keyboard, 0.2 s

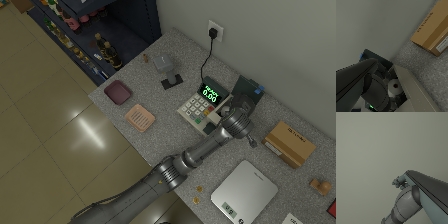R 271 242 146, -15 -14 98, 99 4 16, 114, tips 18 -13 147, 25 124 148, 5 125 149, -15 125 145, -33 123 122. L 185 863 376, -26 93 27, -73 0 -69, 30, tips 18 -23 147, 18 -88 149, 7 -54 74, -12 -51 67, -26 -50 61. Camera 960, -9 91 41, 99 10 0

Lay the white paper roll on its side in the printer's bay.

L> z3 thumb 0 1 0 index 0 -2 0
